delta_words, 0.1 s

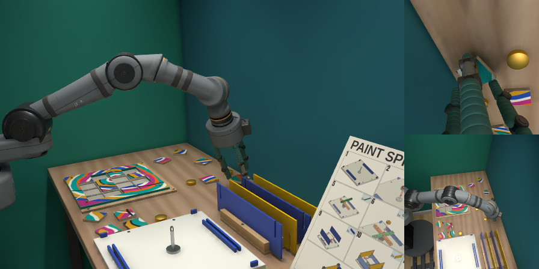R 93 477 1249, 25 92 31, -58 39 -71, 56. Base. Camera 522, -1 27 96, 100 5 0

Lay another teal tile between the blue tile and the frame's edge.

R left 43 up 20 near 4 ccw 7 close 3 B500500500
